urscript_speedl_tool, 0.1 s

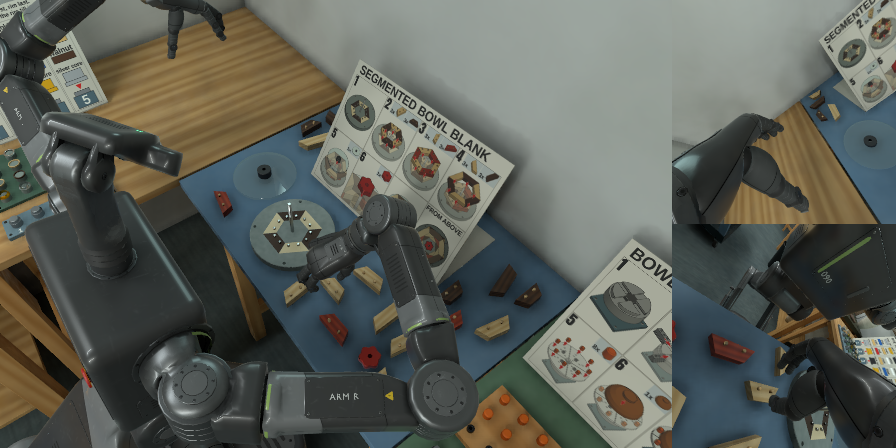R -23 873 537, -8 97 22, -95 0 -32, 40, tips 15 19 125, 24 74 125, 6 74 125, -10 40 66, -21 39 60. L -301 629 975, 0 100 0, -80 0 -59, 96, tips 15 12 123, 21 -106 124, 4 -106 125, -13 -107 122, -28 -104 102. Base. Camera 931, -1 79 61, 100 1 0

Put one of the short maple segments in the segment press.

speedl(in_tool([0.017, -0.040, -0.004, -0.16, -0.12, -0.56]), a=5) # right
rq_move(149) # right
set_thumb([0.000, 0.000, 0.000]) # right
set_index([0.000, 0.000, 0.000]) # right
set_middle([0.000, 0.000, 0.000]) # right
set_ring([0.000, 0.000, 0.000]) # right
set_little([0.000, 0.000, 0.000]) # right
speedl(in_tool([0.000, 0.000, 0.000, 0.00, 0.00, 0.00]), a=5) # left
rq_move(0) # left
set_thumb([0.000, 0.000, 0.000]) # left
set_index([0.000, 0.000, 0.000]) # left
set_middle([0.000, 0.000, 0.000]) # left
set_ring([0.000, 0.000, 0.000]) # left
set_little([0.000, 0.000, 0.000]) # left
set_base([0.000, 0.000, 0.00])
